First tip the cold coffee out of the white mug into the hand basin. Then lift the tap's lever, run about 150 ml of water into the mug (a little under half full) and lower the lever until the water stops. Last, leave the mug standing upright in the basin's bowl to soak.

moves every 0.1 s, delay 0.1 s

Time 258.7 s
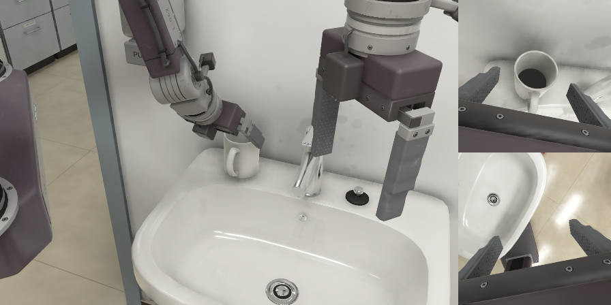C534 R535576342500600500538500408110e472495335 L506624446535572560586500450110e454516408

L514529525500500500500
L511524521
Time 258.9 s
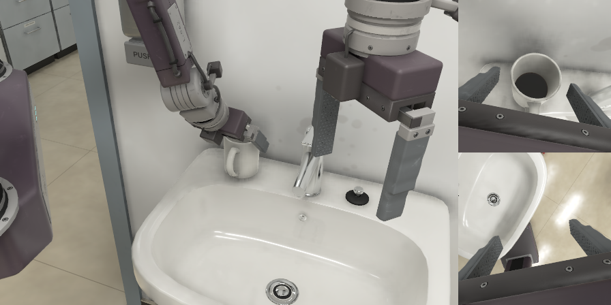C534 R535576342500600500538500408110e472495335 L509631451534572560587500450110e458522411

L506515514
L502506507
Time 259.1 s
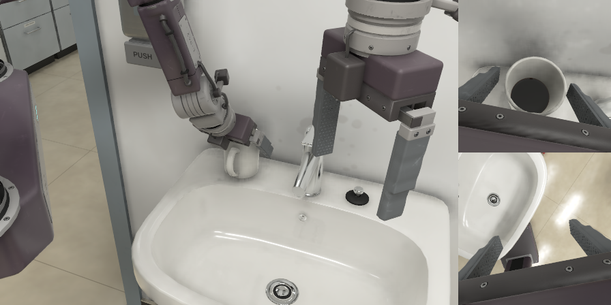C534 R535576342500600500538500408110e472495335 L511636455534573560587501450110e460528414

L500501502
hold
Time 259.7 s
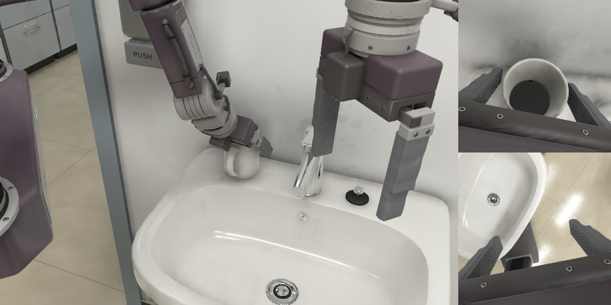C534 R535576342500600500538500408110e472495335 L512637456534572560586500450087e461530416

L498499500500500499460
L498499500500500500490
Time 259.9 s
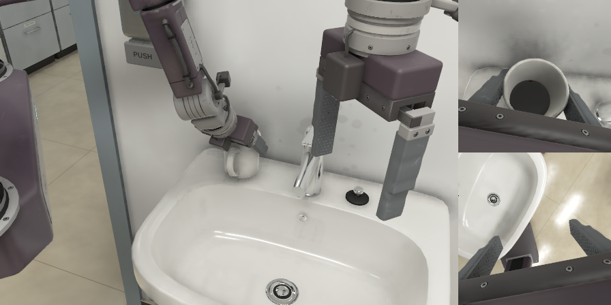C534 R535576342500600500538500408110e472495335 L512637456535572560586500450079e461530416

L499498500500500500490
L498490499500500500490
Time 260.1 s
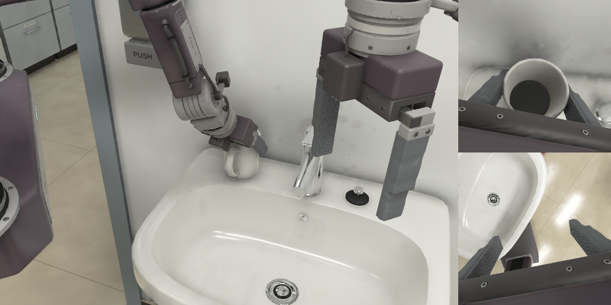C534 R535576342500600500538500408110e472495335 L512637456534572560586500450079e461530416

L498482497
L498485498
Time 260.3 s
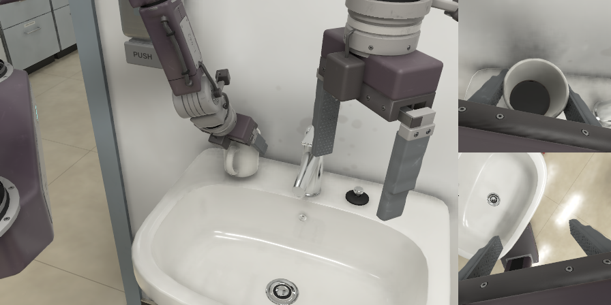C534 R535576342500600500538500408110e472495335 L512634455535572560586500450079e460528415

L498492499
hold
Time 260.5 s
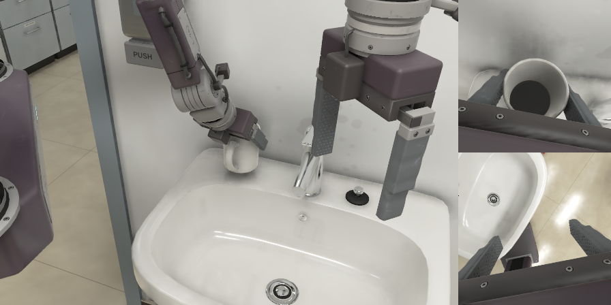C534 R535576342500600500538500408110e472495335 L511632455535572560586500450079e459525415

hold
L495497490500501500500
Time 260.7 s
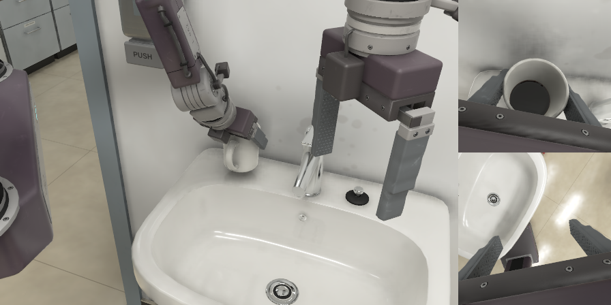C534 R535576342500600500538500408110e472495335 L512632455535572560586500450079e459525415

L490495478500503501500
L486495465500507503500
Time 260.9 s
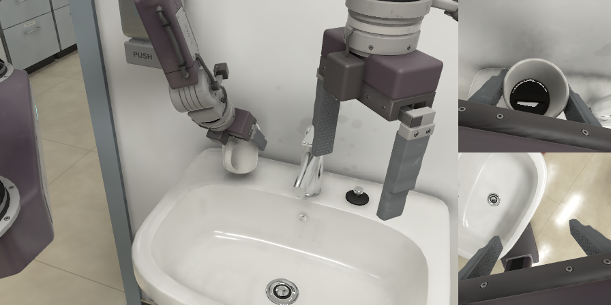C534 R535576342500600500538500408110e472495335 L510631452535572559586500449079e459525414

L485496458501511506500
L487498460501514508500
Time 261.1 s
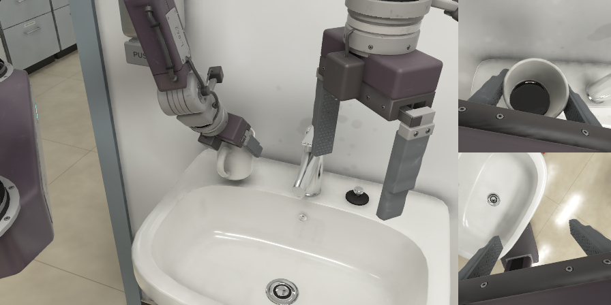C534 R535576342500600500538500408110e472495335 L507630444537573557582503443079e458522410

L491500467502515510500
L494502474502516511500
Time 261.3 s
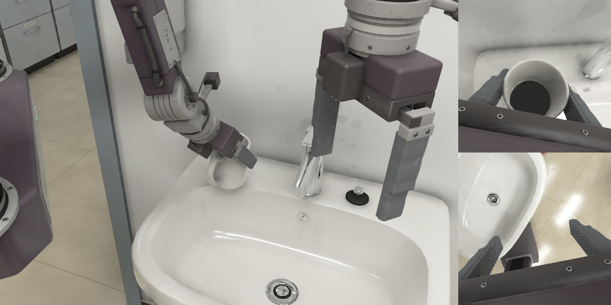C534 R535576342500600500538500408110e472495335 L505630436538575554575509435079e456520404

L497502478503515510500
L498501481504515510500
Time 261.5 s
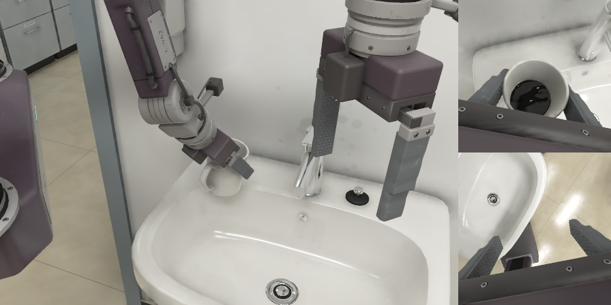C534 R535576342500600500538500408110e472495335 L504631430538577552566517427079e455520401

L499501484505515511500
L500501487505514510500
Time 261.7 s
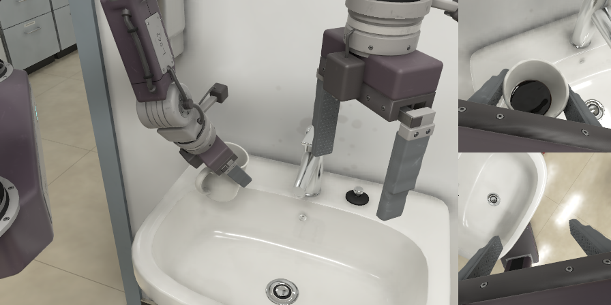C534 R535576342500600500538500408110e472495335 L504632426538578550556524421079e454520399

L501501488506514510500
L501500490507514510500
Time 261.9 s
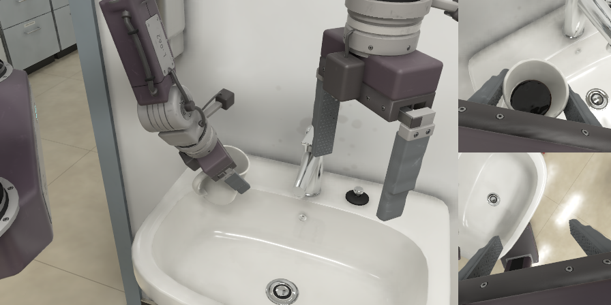C534 R535576342500600500538500408110e472495335 L504632424537578550545532417079e454520398

L502500492507513510500
L503500493507513509500
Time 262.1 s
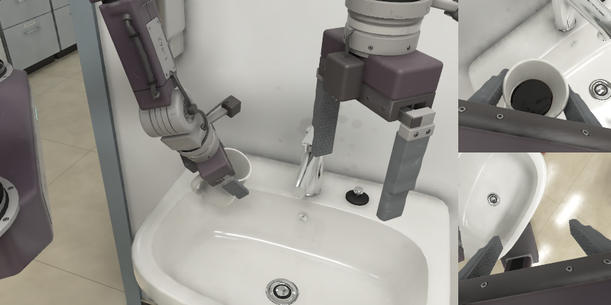C534 R535576342500600500538500408110e472495335 L505632422536578551534540415079e454521396

L503499493508514509500
L504499494509514509500
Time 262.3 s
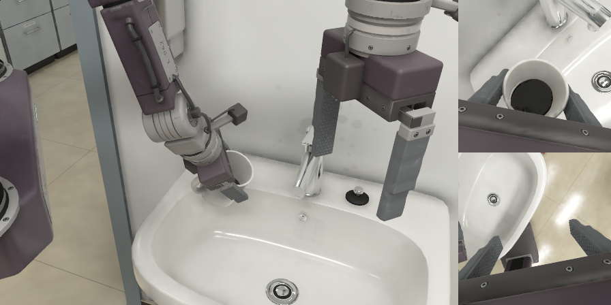C534 R535576342500600500538500408110e472495335 L506633420536578551522546414079e454522395

L504499495510513508500
L504498496511513507500
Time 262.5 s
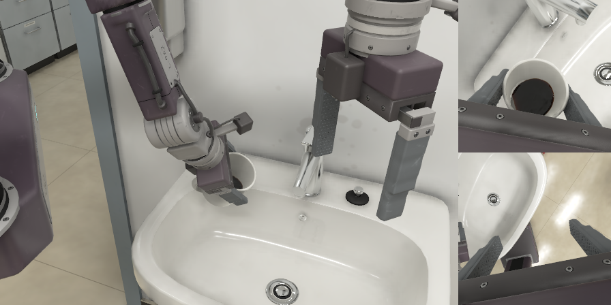C534 R535576342500600500538500408110e472495335 L507633419536576553510554416079e454524393

L504498496511513507500
L504498496511513507500
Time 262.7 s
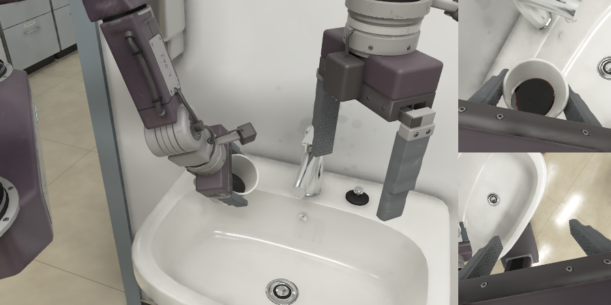C534 R535576342500600500538500408110e472495335 L508633418538574556499561421079e454526391

L505498496511513507500
L505497496512513506500
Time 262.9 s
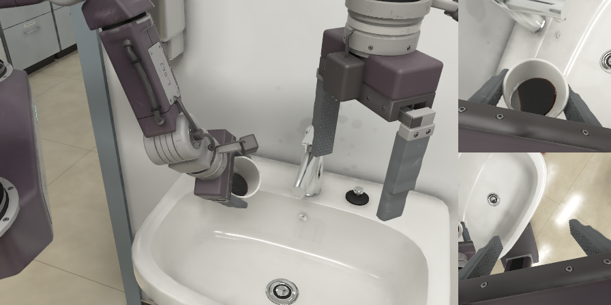C534 R535576342500600500538500408110e472495335 L509633417540571558488567427079e454528390

L505497496513512505500
L506497496513512505500
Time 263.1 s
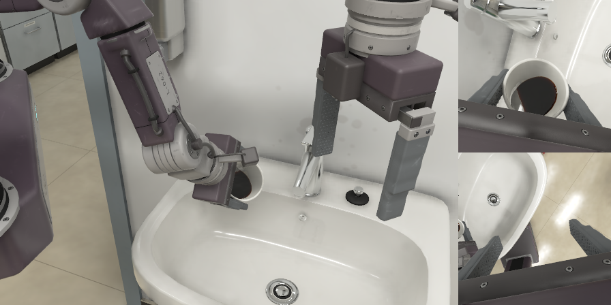C534 R535576342500600500538500408110e472495335 L511632416543567561478573435079e454530388

L505497496513512504500
L505496497513512503500
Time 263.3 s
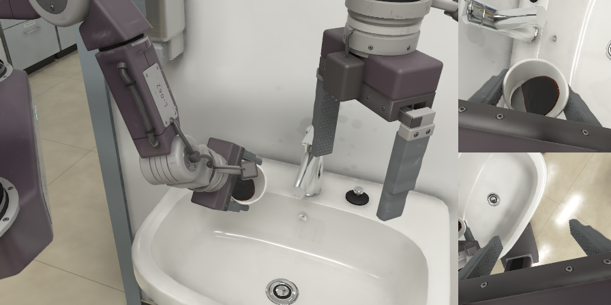C534 R535576342500600500538500408110e472495335 L512632415546562563470578445079e454533386

L504496497513512503500
L505496496514512503500
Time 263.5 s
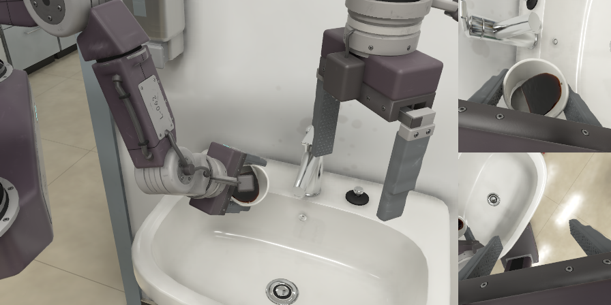C534 R535576342500600500538500408110e472495335 L514632414550557565464582456079e454535384

L504497495515512502500
L504496494515511501500
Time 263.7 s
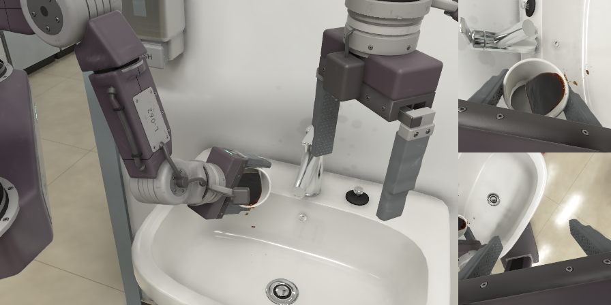C534 R535576342500600500538500408110e472495335 L515631413557549566458586472079e453540381

L503496495515510501500
L503496495515510500500
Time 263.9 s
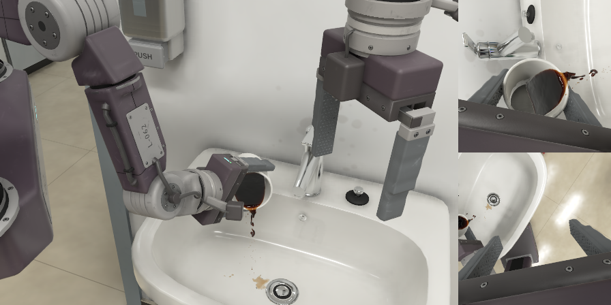C534 R535576342500600500538500408110e472495335 L516631412560544566456588482079e453542380

L502495495515510499500
L501495495516509499500
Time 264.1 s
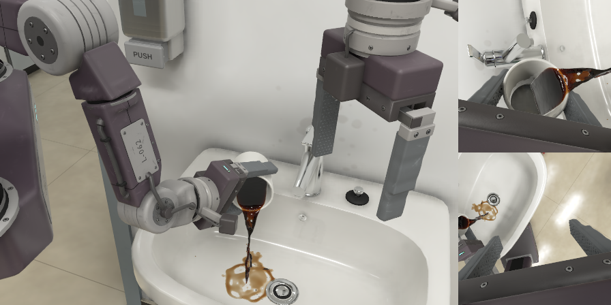C534 R535576342500600500538500408110e472495335 L517630410567534566456590499079e452547378

L501495494516508499500
L500495494517507498500
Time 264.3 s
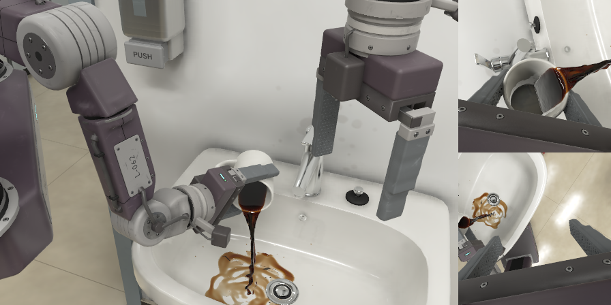C534 R535576342500600500538500408110e472495335 L518629409571525565457589512079e451552376

L500495494517506497500
L499496495515504497500
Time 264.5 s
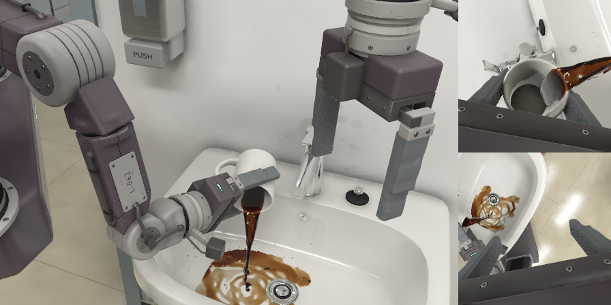C534 R535576342500600500538500408110e472495335 L518629408574518565459588523079e451554376

L498496496511502498500
L498497498506501499500
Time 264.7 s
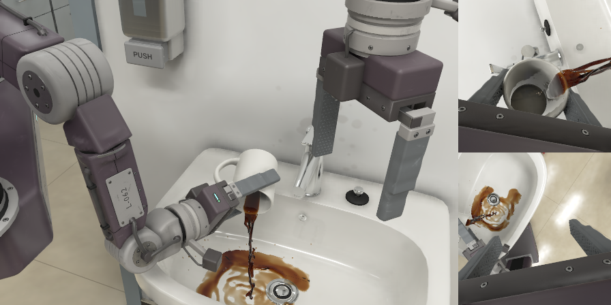C534 R535576342500600500538500408110e472495335 L518628406576508564462586534079e449562375

hold
hold
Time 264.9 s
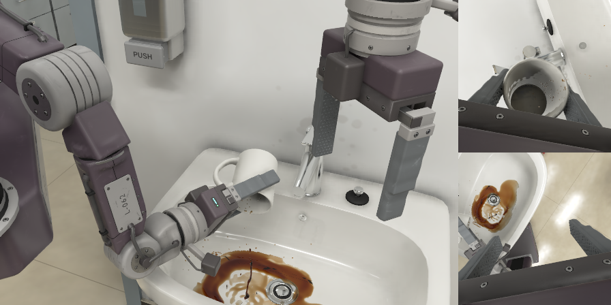C534 R535576342500600500538500408110e472495335 L518628406576507564462585536079e449563375

hold
L499499501501500500500
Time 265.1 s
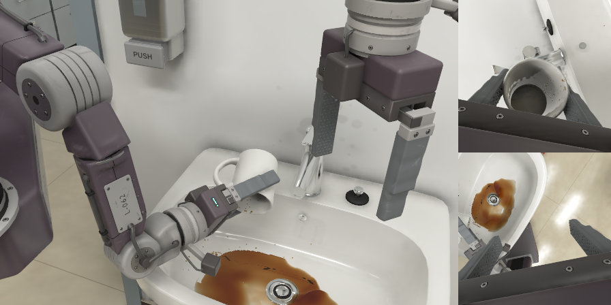C534 R535576342500600500538500408110e472495335 L518628406576507564462585536079e449562375

L499499501500499500500
L498500502496497500500
